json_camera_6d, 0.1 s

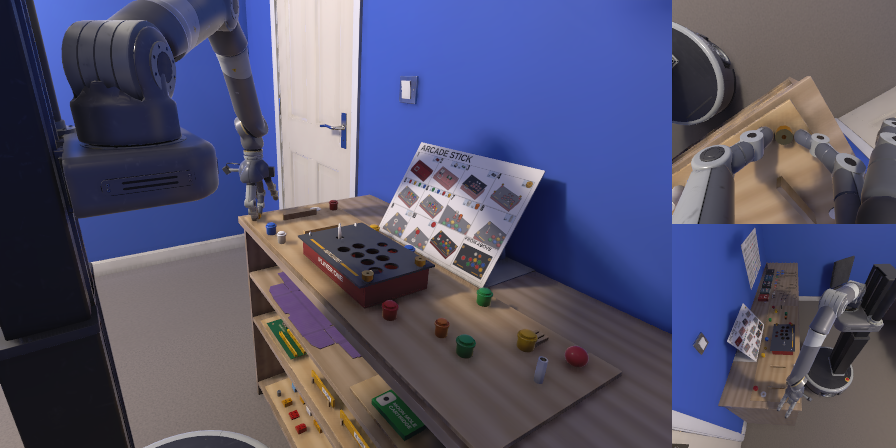R -261 -42 1322, -1 93 36, 12 -35 93, 27, tips 0 -26 176, 30 123 158, 0 24 178, -30 124 157. Base. Camera 477, 1 -93 -36
{"arm": {"position": [-0.261, -0.042, 1.322], "rotation": [-0.992, -0.055, 0.113, 0.125, -0.354, 0.927], "gripper": 0.027, "thumb": [0.000, -0.026, 0.176], "index": [0.030, 0.123, 0.158], "middle": [0.000, 0.024, 0.178], "ring": [-0.030, 0.124, 0.157]}, "base": [0.000, 0.000, 0.000]}

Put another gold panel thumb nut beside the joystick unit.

{"arm": {"position": [-0.261, -0.043, 1.323], "rotation": [-0.992, -0.056, 0.116, 0.129, -0.355, 0.926], "gripper": 0.018, "thumb": [0.000, -0.021, 0.176], "index": [0.030, 0.125, 0.157], "middle": [0.000, 0.019, 0.178], "ring": [-0.030, 0.124, 0.157]}, "base": [0.000, 0.000, 0.000]}
